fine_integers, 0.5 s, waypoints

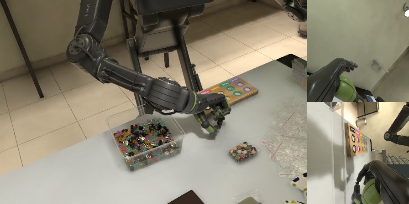R 535 -27 25, 42 44 -79, -71 70 2, 2, tips 18 34 106, 19 57 108, 6 45 66, -10 41 59, -22 40 53. L 544 132 390, 38 -92 -12, -91 -35 -22, 96, tips 15 12 123, 21 -106 124, 4 -106 125, -13 -107 122, -28 -104 102. Camera 1066 -311 602, -77 15 -62, 26 96 -9
53459,-2738,2490,-9609,23324,3523,156,1792,3412,10606,1895,5681,10770,631,4456,6589,-958,4144,5888,-2151,4050,5305,54409,13182,38965,15094,-12754,15630,9600,1503,1196,12310,2111,-10563,12425,396,-10616,12531,-1256,-10692,12153,-2814,-10436,10223

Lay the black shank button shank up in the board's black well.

53348,-3285,3016,-6996,29473,725,0,1744,3702,10536,1945,5367,10602,632,4464,6590,-974,4087,5951,-2127,4051,5292,54428,13238,38952,15091,-12761,15637,9600,1501,1195,12310,2112,-10562,12425,396,-10616,12531,-1257,-10692,12153,-2815,-10436,10223
